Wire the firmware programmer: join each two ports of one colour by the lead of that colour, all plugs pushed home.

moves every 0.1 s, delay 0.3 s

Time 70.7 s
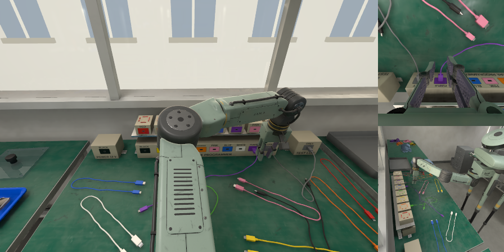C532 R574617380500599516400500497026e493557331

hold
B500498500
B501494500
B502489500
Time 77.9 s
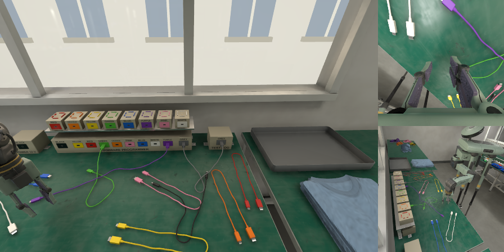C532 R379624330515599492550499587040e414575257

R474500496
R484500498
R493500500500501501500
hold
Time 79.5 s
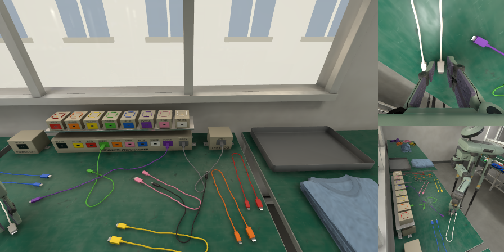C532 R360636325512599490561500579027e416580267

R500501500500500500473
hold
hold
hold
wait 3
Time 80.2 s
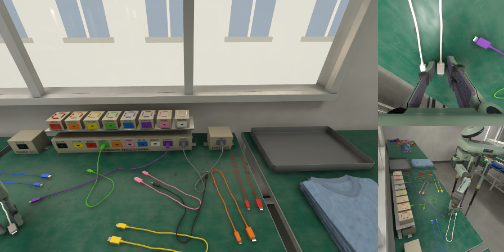C532 R360637325512599491561500579027e416581266

hold
hold
hold
hold
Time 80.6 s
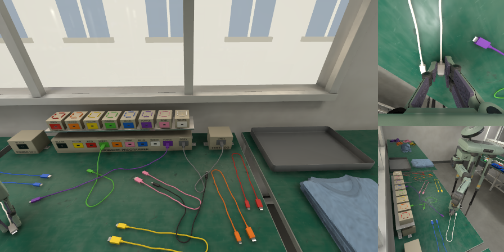C532 R360637325512599491561500579017e416581266

hold
hold
hold
R500492500e500491502
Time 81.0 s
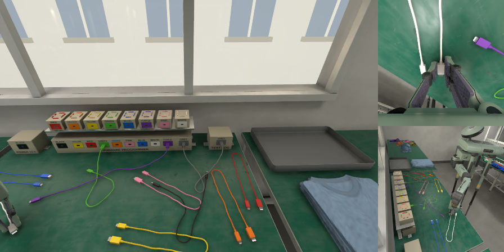C532 R360637325512599491561500579016e416581266

R502483501
R510470507500496500500
R520464513500490500500
R531467520500484500500
R540475525500479499500
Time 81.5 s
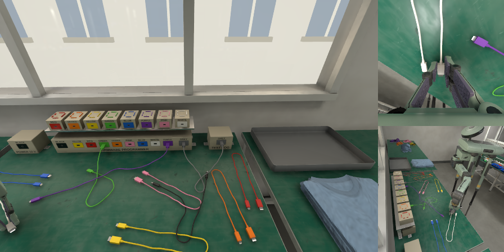C532 R361632326512599491560500580016e416576266

R543481527500475499500e500492495
R545484528500472499500e500492497
R543488526500471499500e500495498
R542492526500470499500e500499500
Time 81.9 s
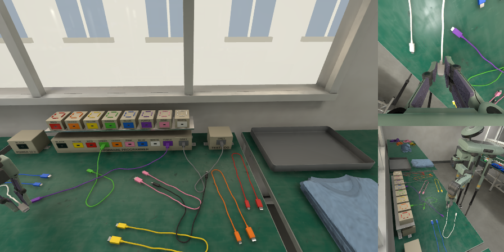C532 R373620333513599493542500591016e416573264

R540494526501470500500e500498500
R540495526501469500500e501496500
R540496525500468499500e502496502
R539498524500468499500e502496505
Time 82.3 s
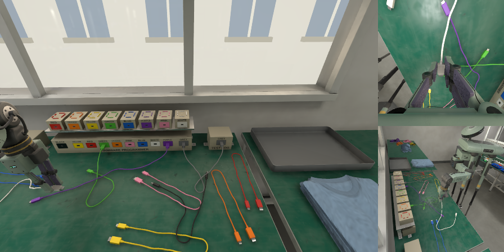C532 R394614346515599500495501600016e416570263

R540500525500468500500e502497508
R540501525500468500500e503496510
R540502525501469499500e504495513
R541503526501469499500e506492516
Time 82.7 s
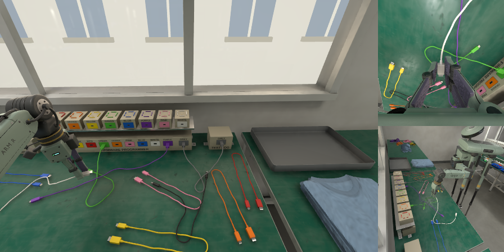C532 R409612356513599506454500589016e417568264

R543503527500469500500
R543504527500470500500
R545506529500472500500
R545508530500473500500e516492532
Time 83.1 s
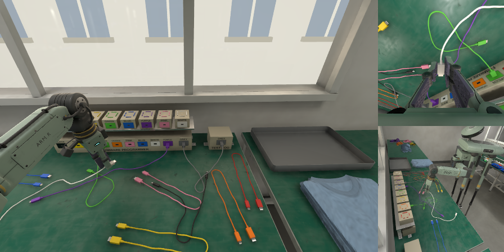C532 R427614367509599512419500558016e419566270

R542510533501477500500e519494536
R539512535501480500500e521499538
R528514535500486499500e521505536
R518516533501493500500e520509533
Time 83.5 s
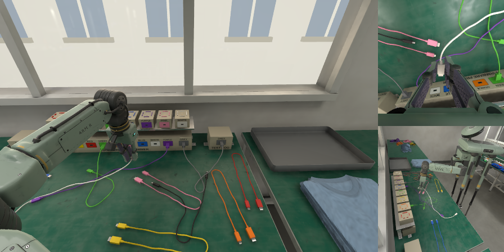C532 R449617381502599514401500515016e427562287

R508515528501497500500e516510524
R502513523
R499509516
R499505510
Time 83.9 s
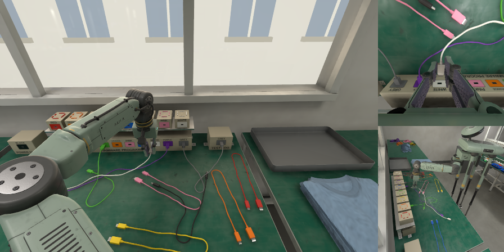C532 R460622394500599514400500498016e434564299

R499502504
hold
hold
hold
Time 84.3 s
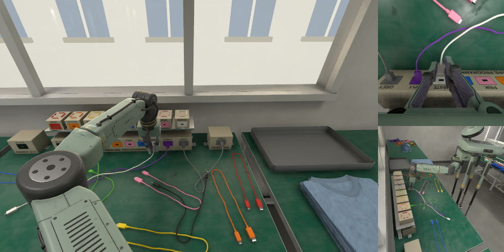C532 R461626402500599515400500497016e438567305

hold
R500500504
R499501507
R499501507
R499500506
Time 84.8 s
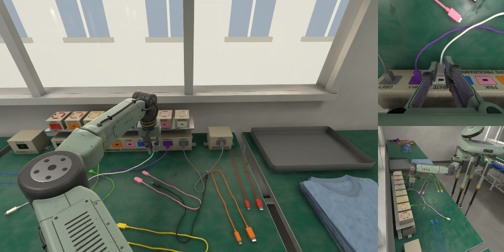C532 R460626403500599515400500497016e439568306

R500499506
R500500506
R500500505
R500500506
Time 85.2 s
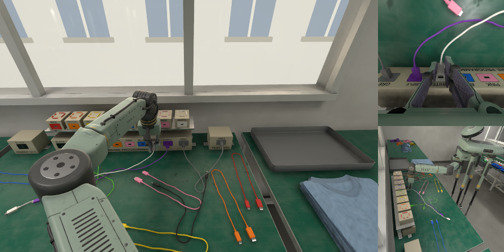C532 R460627405500599515400500497016e440568308

hold
hold
hold
R500501506
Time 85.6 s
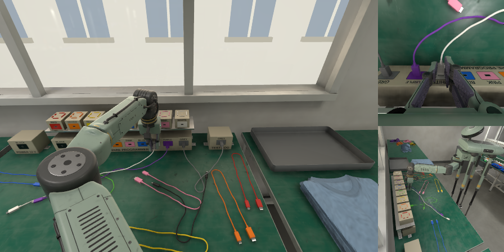C532 R460627407500599514400500497016e442569310

R500501508
R500501509
R500501509
hold
R500501507
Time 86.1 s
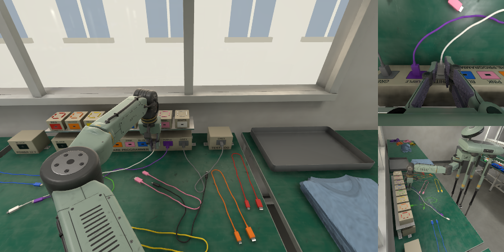C532 R460627408500599513400500497016e443569311

hold
hold
R500501503
R500501499
R500501498
